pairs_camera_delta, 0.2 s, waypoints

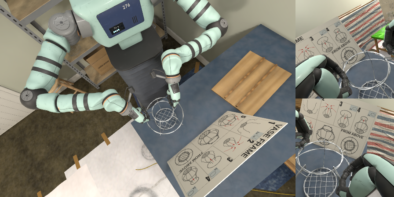R -2 75 708, 49 -3 87, 50 83 -25, 0, tips 15 32 91, 17 40 90, 6 37 59. L 106 23 692, -10 54 84, -42 -79 46, 0, tips 14 -35 88, 16 -42 90, 6 -37 54. Base. Camera 1652, -20 -35 -92

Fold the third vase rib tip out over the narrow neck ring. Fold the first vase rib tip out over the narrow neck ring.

R: position x=+0 y=-1 z=-1 rotation rx=-0.4 ry=+0.2 rz=+0.0 thumb thumb_x=-1 thumb_y=-5 thumb_z=-1 index index_x=-2 index_y=+10 index_z=+1 middle middle_x=+0 middle_y=-1 middle_z=+1 | L: position x=+0 y=+0 z=-1 rotation rx=-0.3 ry=-0.2 rz=+0.8 thumb thumb_x=+1 thumb_y=+6 thumb_z=+0 index index_x=+0 index_y=-7 index_z=+0 middle middle_x=+0 middle_y=+0 middle_z=+2 | base forward=+0 left=+0 turn_left=+0.0
